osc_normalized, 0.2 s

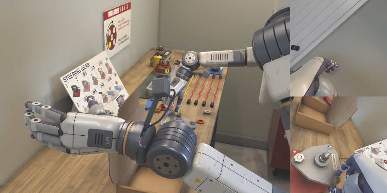R 531 -292 109, 0 -1 -100, 34 94 -1, 16, tips 12 25 124, 15 69 125, 6 44 67, -10 41 59, -22 40 54. L 400 466 458, 91 -40 3, -40 -91 -9, 96, tips 15 12 123, 21 -106 124, 4 -106 125, -13 -107 122, -28 -104 102. Base. Camera -20 886 725, 46 -79 -39, -86 -51 2

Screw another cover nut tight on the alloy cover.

[-0.002, 0.006, 0.004, 0.006, 0.006, 0.620, 0.69, 0.007, 0.004, -0.004, 0.001, -0.014, 0.003, 0.000, -0.005, 0.025, 0.000, 0.000, 0.000, -0.003, -0.005, 0.017, 0.000, 0.000, 0.000, 0.000, 0.000, 0.000, -1.00, 0.000, 0.000, 0.000, 0.000, 0.000, 0.000, 0.000, 0.000, 0.000, 0.000, 0.000, 0.000, 0.000, 0.000, 0.000, 0.000, 0.000, 0.000]
